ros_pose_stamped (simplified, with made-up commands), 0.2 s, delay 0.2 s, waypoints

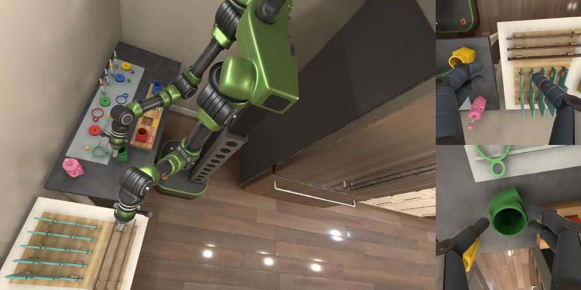R 423 251 945, 0 -2 -100, -4 -100 2, 55, tips 0 -37 145, 12 36 147, -12 36 146. L 277 563 1121, 0 0 -100, 14 99 0, 70, tips 0 44 146, 12 -43 147, -12 -43 147. Base. Camera 213 655 2012, -24 -46 -85, -94 -13 33
right_pose: {position: {x: 0.4227, y: 0.2510, z: 0.9454}, orientation: {x: 1.000, y: -0.018, z: 0.002, w: 0.010}}
right_gripper: {position: 0.0552}
right_thumb: {thumb_x: 0.0000, thumb_y: -0.0365, thumb_z: 0.1451}
right_index: {index_x: 0.0115, index_y: 0.0356, index_z: 0.1466}
right_middle: {middle_x: -0.0115, middle_y: 0.0359, middle_z: 0.1465}
left_pose: {position: {x: 0.2770, y: 0.5627, z: 1.1212}, orientation: {x: -0.069, y: -0.998, z: -0.001, w: 0.001}}
left_gripper: {position: 0.0697}
left_thumb: {thumb_x: 0.0000, thumb_y: 0.0439, thumb_z: 0.1457}
left_index: {index_x: 0.0115, index_y: -0.0429, index_z: 0.1466}
left_middle: {middle_x: -0.0115, middle_y: -0.0429, middle_z: 0.1466}
base: {forward: 0.0000, left: 0.0000, turn_left: 0.000}

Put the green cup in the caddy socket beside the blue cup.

right_pose: {position: {x: 0.4227, y: 0.2513, z: 0.9379}, orientation: {x: 1.000, y: -0.018, z: -0.002, w: 0.014}}
right_gripper: {position: 0.0537}
right_thumb: {thumb_x: 0.0000, thumb_y: -0.0346, thumb_z: 0.1451}
right_index: {index_x: 0.0115, index_y: 0.0338, index_z: 0.1466}
right_middle: {middle_x: -0.0115, middle_y: 0.0340, middle_z: 0.1465}
left_pose: {position: {x: 0.2778, y: 0.5633, z: 1.1212}, orientation: {x: -0.069, y: -0.998, z: -0.002, w: 0.001}}
left_gripper: {position: 0.0701}
left_thumb: {thumb_x: 0.0000, thumb_y: 0.0441, thumb_z: 0.1459}
left_index: {index_x: 0.0115, index_y: -0.0433, index_z: 0.1466}
left_middle: {middle_x: -0.0115, middle_y: -0.0433, middle_z: 0.1466}
base: {forward: -0.0002, left: 0.0000, turn_left: 0.000}
